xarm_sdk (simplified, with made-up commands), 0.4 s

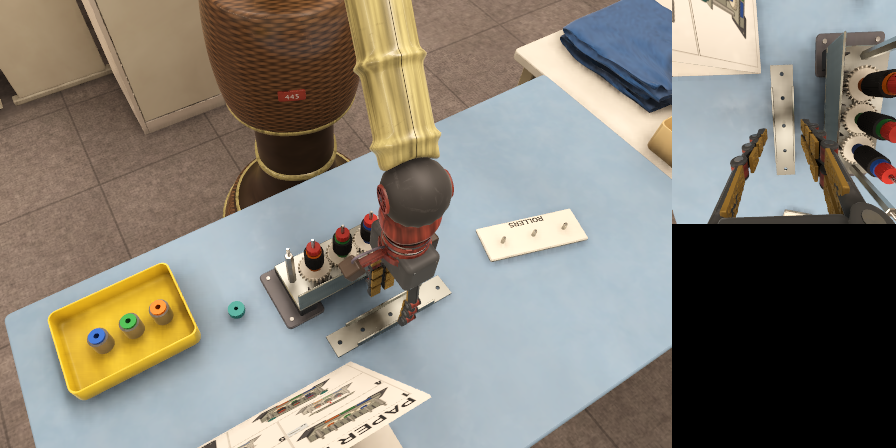R 737 126 60, -1 0 -100, -92 -40 1, 54. Base. Camera 1100 -4 817, -56 6 -82, 12 99 0
arm.set_servo_cartesian([736.5, 126.2, 59.9, 179.5, 0.0, -66.2])
arm.set_gripper_position(350)
base.move(0.0, 0.0, 0.0)

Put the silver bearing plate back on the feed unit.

arm.set_servo_cartesian([736.1, 126.4, 52.9, 179.8, -0.1, -66.2])
